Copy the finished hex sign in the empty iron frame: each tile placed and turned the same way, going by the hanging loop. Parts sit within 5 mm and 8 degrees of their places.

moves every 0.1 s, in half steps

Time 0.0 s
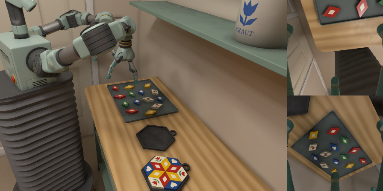C530 R480614497500600500432500573142t500418647i571541647m429541647e463549429 L448624580500600500568500427142t500582647i571459647m429459647e387573614

R496496500 L496498500
B500497495
B500490483
R498498498 B499479465
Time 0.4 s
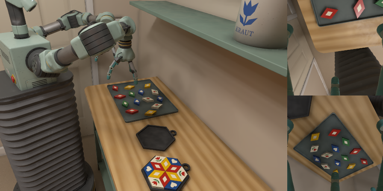C530 R481613493500600499434501575142t500418647i571541647m429541647e462549426 L451624576500600499566499425142t500582647i571459647m429459647e390573612

B498469449
B497462437
B496458430
B496457427
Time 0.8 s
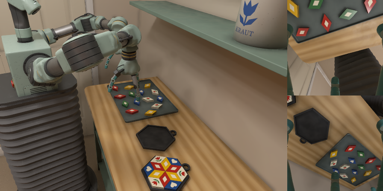C530 R487614455500600500449500586142t500418647i571541647m429541647e456549397 L472624543500600500551500414142t500582647i571459647m429459647e415572593

B496459431
B497464440
B498472453
B499482469
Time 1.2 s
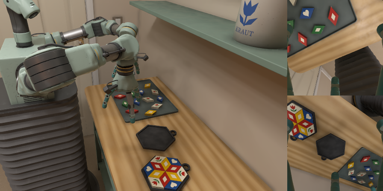C530 R484614423500600500463500593142t500418647i571541647m429541647e445549369 L484624512500600501537500407142t500582647i571459647m429459647e438572570

B500492485
B502493488
B505487476
B508477458
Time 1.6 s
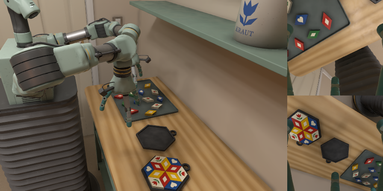C530 R483613417500600499468501595142t500418647i571541647m429541647e441548362 L488624505500600499532499405142t500582647i571459647m429459647e445573562

B511468443
B512462433
B513459428
B512459429
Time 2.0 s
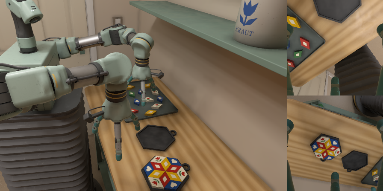C530 R480615379499600500487499599142t500418647i571541647m429541647e428549338 L501624465500600500513500401142t500582647i571459647m429459647e468573534

B512462434
B510469443
B508477457
B505486474
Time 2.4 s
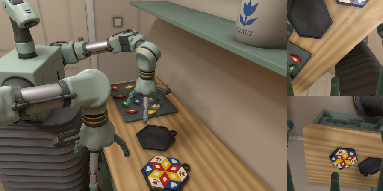C530 R471614355500600500501500600142t500418647i571541647m429541647e412549319 L505624437500600500498500400142t500582647i571459647m429459647e484572507

hold
hold
hold
hold
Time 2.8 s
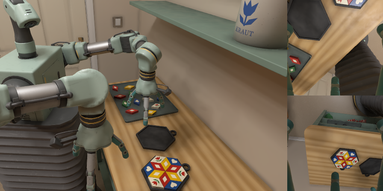C530 R471613355500600500502500600142t500418647i571541647m429541647e411548317 L505624437500600500498500400142t500582647i571459647m429459647e486573504

hold
hold
hold
hold
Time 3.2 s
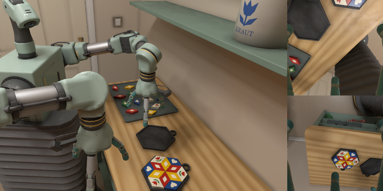C530 R471614353500600500502500600142t500418647i571541647m429541647e411549317 L505624435500600500497500400142t500582647i571459647m429459647e485573503

L498496507
hold
hold
hold
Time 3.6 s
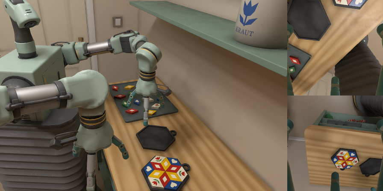C530 R471614354500600500502500600142t500418647i571541647m429541647e411549317 L505624436500600500498500400142t500582647i571459647m429459647e485572503

hold
E504500
E522500
E552499
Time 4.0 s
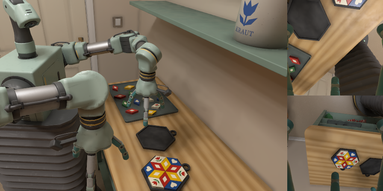C530 R471614354500600500502500600142t500418647i571541647m429541647e411549317 L505624436500600500498500400142t500582647i571459647m429459647e485572503

E586499
E618499
E641499
E653498
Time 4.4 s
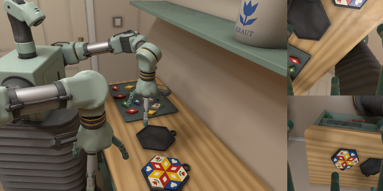C530 R471614354500600500502500600142t500418647i571541647m429541647e411549317 L505624436500600500498500400142t500582647i571459647m429459647e485572503

E652498
E638498
E613499
E580499
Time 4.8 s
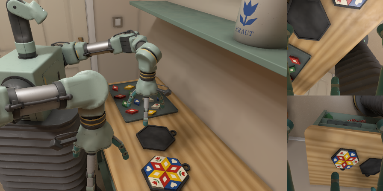C530 R471614354500600500502500600142t500418647i571541647m429541647e411549317 L505624436500600500498500400142t500582647i571459647m429459647e485572503

hold
hold
hold
hold
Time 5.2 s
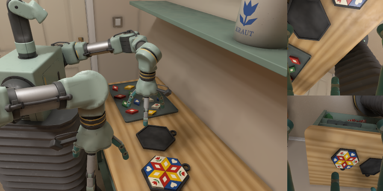C530 R471614354500600500502500600142t500418647i571541647m429541647e411549317 L505624436500600500498500400142t500582647i571459647m429459647e485572503

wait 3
L500498512500498500500t500492500i493504500m507504500
L502502524500496500500t500488500i489506500m511506500
L506506545500492500500t500489500i490506500m510506500
L510514566500490500500t500491500i491505500m509505500
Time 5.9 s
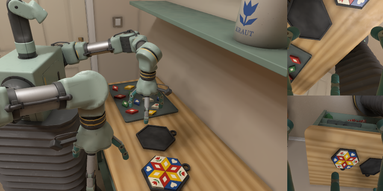C530 R471614354500600500502500600142t500418647i571541647m429541647e411549317 L506624438500600500499500400125t500571647i561465647m439465647e486573506

L516522588500488500500t500494500i490506500m510506500
L519530606500486500500t500495500i490506500m510506500
L522538617500486500500t500495500i491505500m509505500
L522544622500486500500t500493500i490506500m510506500
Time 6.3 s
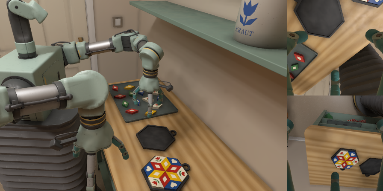C530 R471614354500600500502500600142t500418647i571541647m429541647e411549317 L509629453500600500506500400103t500563647i550471647m450471647e485576519

L522548624500488500500t500492500i490506500m510506500
L522550624500488500500t500492500i490506500m510506500e477540595
L522552624500488500500t500492500i490506500m510506500e472546595
L521556623500486500500t500491500i490506500m510506500e469542589
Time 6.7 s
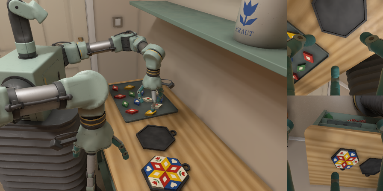C530 R471614354500600500502500600142t500418647i571541647m429541647e411549317 L513637473500600500513500401079t500554647i538478647m462478647e481582536

L522556624500486500500t500492500i495503500m505503500e468542583
L522558624500486500500t500489500i496502500m504502500
L522560624500486500500t500488500
L522562624501486498500t500494499i490506498m510506498
